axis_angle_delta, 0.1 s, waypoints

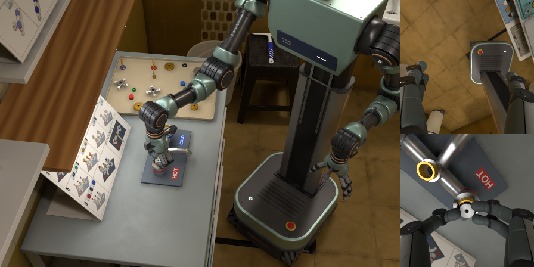R 609 -234 926, 1 0 -100, 12 99 0, 15, tips 0 -18 130, 12 14 130, -12 14 130. L 242 249 842, -1 -2 -100, -7 -100 2, 126, tips 0 75 145, 12 -74 147, -12 -74 147. Base. Camera 1268 532 2244, -49 -43 -76, -65 76 -1

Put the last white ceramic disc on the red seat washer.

right position: 0.0 0.0 -0.1; rotation: 0.44 0.51 -0.74 0.7; gripper: 0.0; thumb: 0.0 0.5 -0.3; index: 0.0 -0.4 -0.2; middle: 0.0 -0.4 -0.2
left position: 0.0 0.0 0.0; rotation: 0.84 -0.18 0.51 0.5
base: 0.0 0.0 0.0
